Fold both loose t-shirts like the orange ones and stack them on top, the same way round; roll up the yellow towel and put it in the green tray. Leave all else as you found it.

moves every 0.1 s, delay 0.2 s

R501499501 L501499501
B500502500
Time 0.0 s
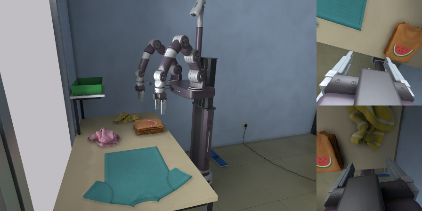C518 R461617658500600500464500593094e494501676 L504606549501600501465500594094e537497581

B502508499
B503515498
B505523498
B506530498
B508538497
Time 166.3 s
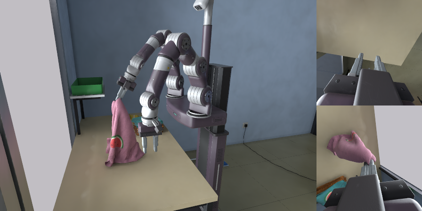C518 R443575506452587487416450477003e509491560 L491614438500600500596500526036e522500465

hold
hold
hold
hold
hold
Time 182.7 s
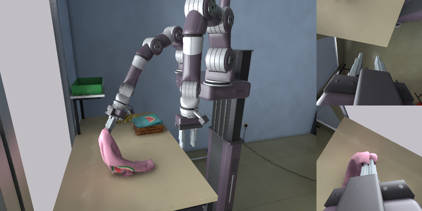C518 R433607468458585467422485561003e493503516 L530598421500600500596500527037e536472429

R478515492498498504500
R486508495498500503500
R496501499
R501498501499500501500
R501498501
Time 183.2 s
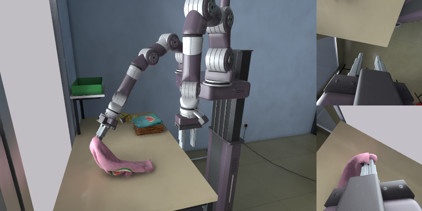C518 R423614464453581465422482560003e488517514 L529598421500600500596500527037e536472429

hold
hold
hold
hold
R497503499500500501512
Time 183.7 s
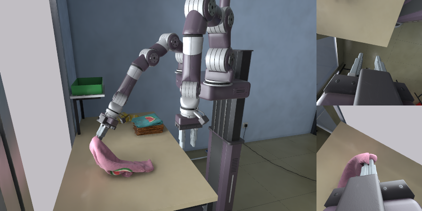C518 R423614464453581464422482560003e488517515 L529598421500600500596500527037e536472429

R492507497499500501527
R492507498499500501500
R494505499499500501515
R497502500499500502500
L500500502
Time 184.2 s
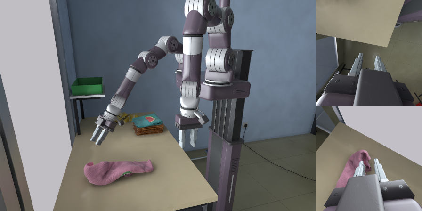C518 R420617463452580464422481560044e487521514 L529598421500600500596500527037e536472429

R502497506503496500500 L498502506
R505494512508492499500 L495506510
R508491521511491498500 L489512514
R510488529511491498500 L484516519
R512486535511491498500 L481519523
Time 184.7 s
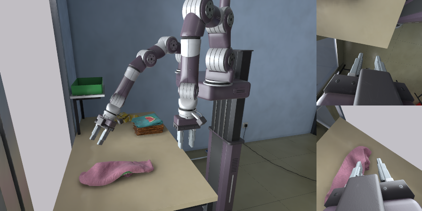C518 R421616466455583466418477552045e485518513 L528600424500600500596500527037e534473430

R515487538512490498500 L480520525
R516490538512490498500 L480519524
R517494538511491497500 L481517521500501501500
R517497536509492496500 L483515519
R517499534507492496497 L484513517
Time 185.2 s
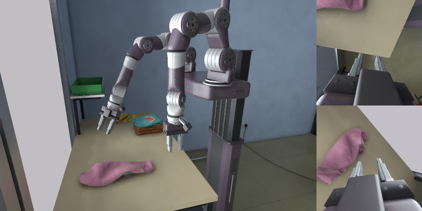C518 R427610484463590476410471532045e481502517 L517612436501600500596499526037e525484439

R518501534506491495500 L486512516
R520501534505491494500 L487512516
R521502534505492494500 L486511516
R521501535506492495500 L486511516
R522501536506492495500 L487511515
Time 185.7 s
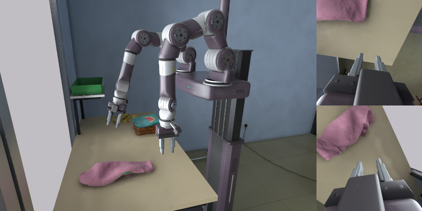C518 R437610503476595482403478512042e477492525 L509620446501600499597499526037e516494449

R523501536505492495497 L488511514
R524502537505492495500 L488511514
R524502538506491495500 L487510514
R525502538506491495500 L488510514
R526503538505492495500 L489509513
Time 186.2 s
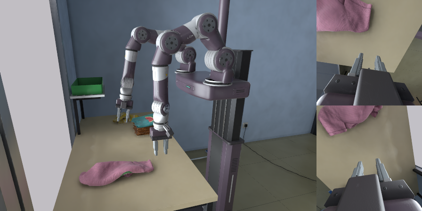C518 R447611519485598488401485496039e476488532 L503626453501600499597500526037e511499454

R526503538505492495500 L490509513
R527503539506492494497 L490508512
R529504540506491494500 L490508511
R528504538505492495500 L490507511
R518503524504495497500 L494504507
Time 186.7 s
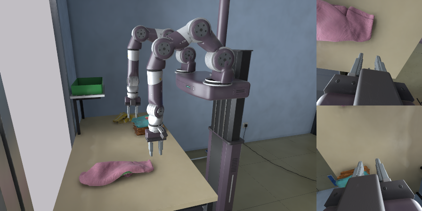C518 R460612539496600496402495480036e475486543 L497631460500600499597500526037e505505460

R508501508
hold
hold
hold
hold
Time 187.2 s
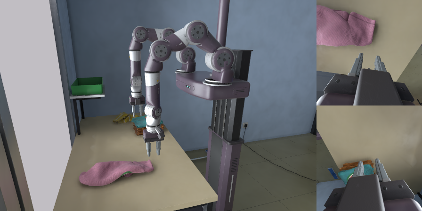C518 R465613547500600500404500473036e475487548 L494633462500600500597500526037e503507463

hold
hold
hold
R502500499 L502500498
hold
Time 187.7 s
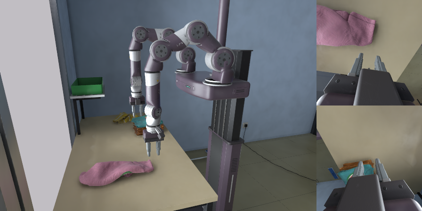C518 R466613547500600500404500474036e475487548 L494633462500600500597500526037e503507463

R502499500
hold
L501499500
L500501501
L496509509
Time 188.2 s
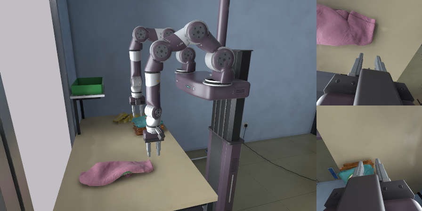C518 R466614547500600500404500474036e475487548 L494633462500600500597500526037e503507462

L492517518
L491521521
L491521519
L493519514
L496518510
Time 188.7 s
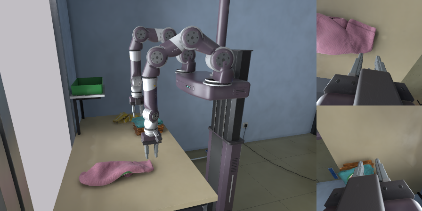C518 R466614547500600500404500474036e475487548 L491641469501600499597500526037e500513468

L497517507
L499517504
L499516503
L499514502
L500508501
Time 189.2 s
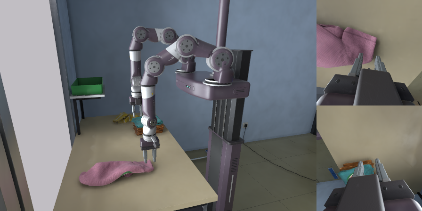C518 R466613547500600500404500474036e475487548 L489651473501600499597500526037e497524473

hold
hold
L501504498
L502509497
L502511497
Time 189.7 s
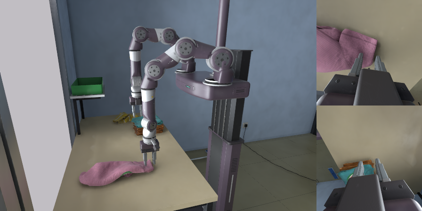C518 R466614547500600500404500474036e475487548 L489655474500600500597500526037e497528473

L502510498
L502506499
hold
hold
L501500500500500500492
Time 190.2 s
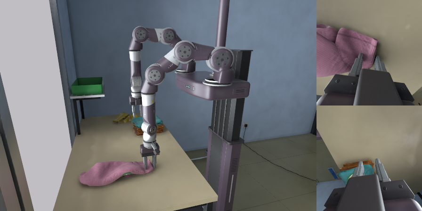C518 R466614547500600500404500474036e475487548 L489659472500600500597500526037e498533472

hold
hold
L501499499
hold
L501500500
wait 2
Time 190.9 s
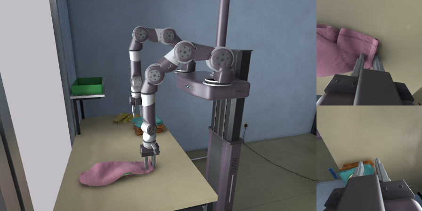C518 R466614547500600500404500474036e475487548 L489659472500600499597500526029e497533472

hold
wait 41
L501499500500500500493
hold
L501500500
hold
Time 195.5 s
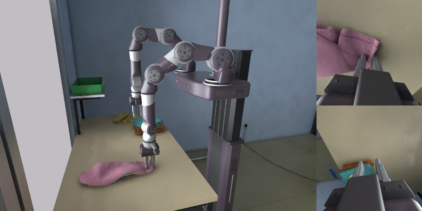C518 R466614547500600500404500474036e475487548 L489659472500600499597500526022e497533472

hold
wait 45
L501500499500500500493
hold
L501499500501500500497
L501499500
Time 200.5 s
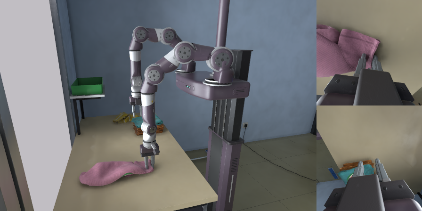C518 R466614547500600500404500474036e475487548 L488659472500600499597500526015e497533472

hold
hold
L501500500500500500497
L501500499500500500505
hold
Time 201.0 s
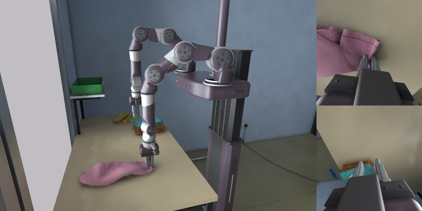C518 R466614547500600500404500474036e475487548 L488659472500600500597500526012e497533472

hold
hold
L501500500500500500490
hold
hold
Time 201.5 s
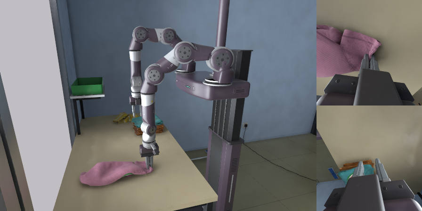C518 R466614547500600500404500474036e475487548 L488659472500600500597500526003e497533472

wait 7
L501489498
L502479496
L504476494
L506477492
L508478490
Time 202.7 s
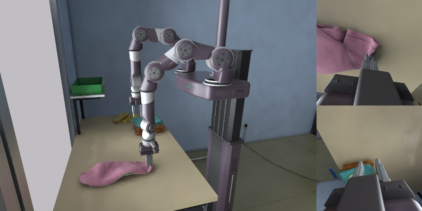C518 R466614547500600500404500474036e475487548 L488655471500600500597500526003e497529471

L509480488
L511481484
L513482480
L515483477
L515485477
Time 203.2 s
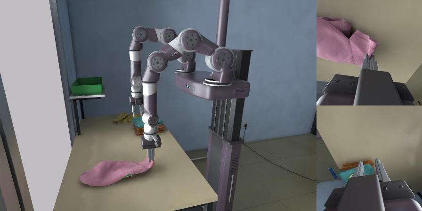C518 R466614547500600500404500474036e475487548 L492643464500600500597500526003e502516464

L511491486
L505497495
hold
hold
hold
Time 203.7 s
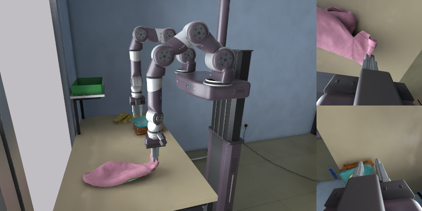C518 R466613547500600500404500474036e475487548 L496638457500600500597500526003e505512458

hold
hold
hold
L500494499498499507500
L498488497496498513500
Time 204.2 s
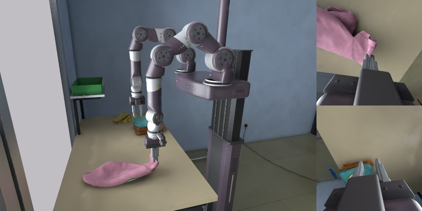C518 R466613547500600500404500474036e475487548 L496638457501600500597500526003e504512458

L499485496496497516500e545493507
L500485496496497517500e529492505
L499486498498494515500
L499487498502488510500
L500489497504485506500
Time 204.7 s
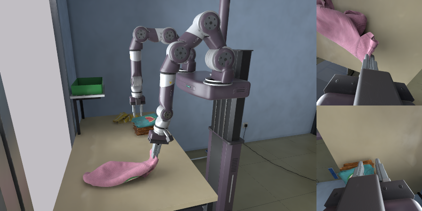C518 R466613547500600500404500474036e475487548 L495632455476597493592525529003e521509461

L500489497505485504500
L501489498505485504500
L502490498504484505500
L502490497504484505500
L500490496505485505500
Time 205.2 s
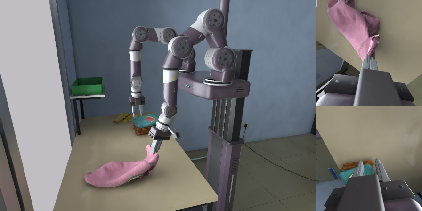C518 R466614547500600500404500474036e475487548 L494626454468594493578531555003e524504460

L499491496505485505500
L500492497505484505500
L501493497505484505500
L501493497504485505500
L502494496505484504500
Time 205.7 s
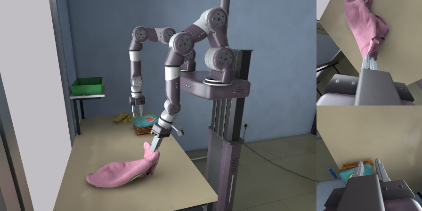C518 R466614547500600500404500474036e475487548 L494621452461592490555531578003e525500459

L502495496507483503500
L503495496508483502500
L503495496508483502500
L502495496508482503500
L503496496507482503500
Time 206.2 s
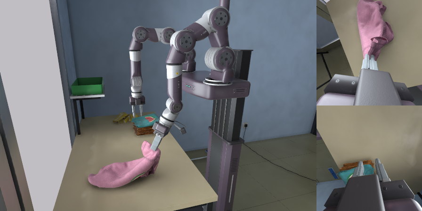C518 R466614547500600500404500474036e475487548 L495619450460591489526523594003e526498458

L503496495507483502500
L503496495508483502500
L503496495508482502500
L503496495508482502500
L503496495508483503500
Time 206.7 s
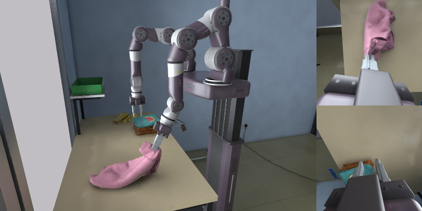C518 R466614547500600500404500474036e475487548 L496617447459591489493509599003e527496456

L502497495508483503500
L503497495508482502500
L503497495508482502500
L502498495508483503500
L502499495508483503500
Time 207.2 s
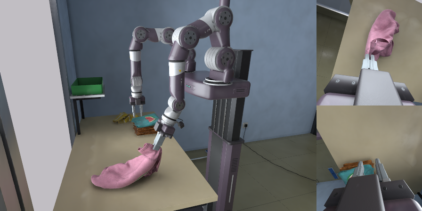C518 R466614547500600500404500474036e475487548 L497615445460591489461494592003e528494454

L503499495508483502500
L504499495507482502500
L504500496507482502500
L503500496508482502500
L503500495508482503500
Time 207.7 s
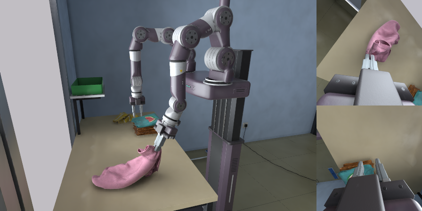C518 R466614547500600500404500474036e475487548 L498615442459591488434480572003e528494451

L504501495508483503500
L504501495508483502500
L503501495508483502500
L504502495508482503500
L504502495508482503500
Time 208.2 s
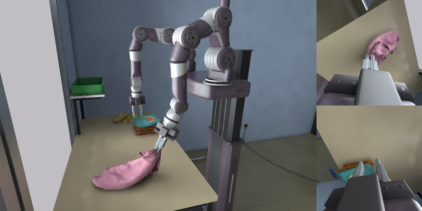C518 R466614547500600500404500474036e475487548 L499616439460591489414467539003e528495448

L503502495508482502500
L503503495507482502500
L504503495507483503500
L504504495508483503500
L504504495508482502500
